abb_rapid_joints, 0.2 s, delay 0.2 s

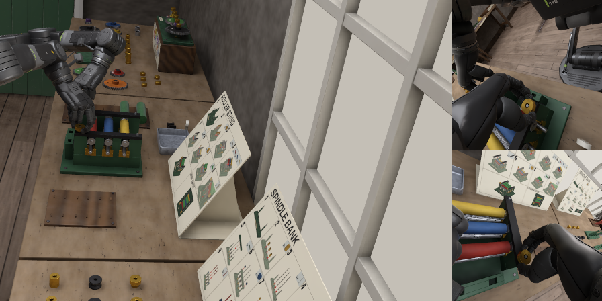R joints 140 19 -111 104 88 -92 116, 524 -86 139, 1 0 -100, 79 -61 1, 23, tips 14 27 124, 24 65 125, 7 65 125, -10 43 56, -22 42 51. L joints 109 23 -77 67 127 -99 -75, 524 71 139, -1 -1 -100, 62 79 -1, 22, tips 15 -28 124, 24 -65 125, 6 -66 125, -10 -43 56, -22 -42 51. Torso joints 147. Base. Camera 559 -1701 918, 22 87 -45, 97 -17 15
T_ROB_R: MoveAbsJ [139.5,19.2,-111.3,103.7,88.2,-91.5,115.6], vmax, fine, tool0;
T_ROB_R: g_MoveTo 22.7;
T_ROB_R: Set_thumb [13.7,27.3,124.1];
T_ROB_R: Set_index [23.7,65.1,125.0];
T_ROB_R: Set_middle [6.6,65.0,124.9];
T_ROB_R: Set_ring [-10.1,43.2,56.0];
T_ROB_R: Set_little [-21.9,41.8,51.2];
T_ROB_L: MoveAbsJ [108.9,23.4,-77.4,67.4,127.4,-98.8,-75.0], vmax, fine, tool0;
T_ROB_L: g_MoveTo 22.4;
T_ROB_L: Set_thumb [15.2,-28.3,124.0];
T_ROB_L: Set_index [23.9,-65.1,125.5];
T_ROB_L: Set_middle [5.8,-66.2,124.8];
T_ROB_L: Set_ring [-9.9,-43.2,56.1];
T_ROB_L: Set_little [-21.8,-41.5,51.1];
Set_torso [147.0];
Set_base [0.0,0.0,0.0];

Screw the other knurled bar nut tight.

T_ROB_R: MoveAbsJ [139.4,21.4,-110.4,105.4,86.5,-89.0,110.0], vmax, fine, tool0;
T_ROB_R: g_MoveTo 23.1;
T_ROB_R: Set_thumb [13.6,26.5,124.2];
T_ROB_R: Set_index [23.6,66.2,125.1];
T_ROB_R: Set_middle [6.7,65.6,124.8];
T_ROB_R: Set_ring [-10.2,42.8,55.9];
T_ROB_R: Set_little [-21.3,40.9,51.7];
T_ROB_L: MoveAbsJ [109.1,25.5,-77.5,70.9,126.5,-94.7,-68.6], vmax, fine, tool0;
T_ROB_L: g_MoveTo 23.0;
T_ROB_L: Set_thumb [15.7,-27.7,124.0];
T_ROB_L: Set_index [24.1,-66.1,125.3];
T_ROB_L: Set_middle [5.8,-67.3,124.8];
T_ROB_L: Set_ring [-10.1,-43.0,55.9];
T_ROB_L: Set_little [-21.4,-41.4,51.3];
Set_base [0.2,0.0,0.0];
